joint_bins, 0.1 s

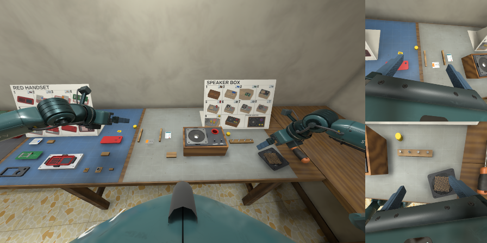R joints 54 80 -67 106 -102 62 10, 448 -400 118, 29 10 -95, 29 -96 -1, 110. L joints 84 77 -93 120 -123 46 42, 509 297 217, 68 -19 -71, -25 -97 3, 110. Torso joints 440. Base. Head 0 43. Camera 112 0 571, 73 0 -68, 0 -100 0

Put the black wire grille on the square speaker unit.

128 127 127 120 133 137 118 255 128 128 128 128 128 128 128 255 128 128 128 128 128 128
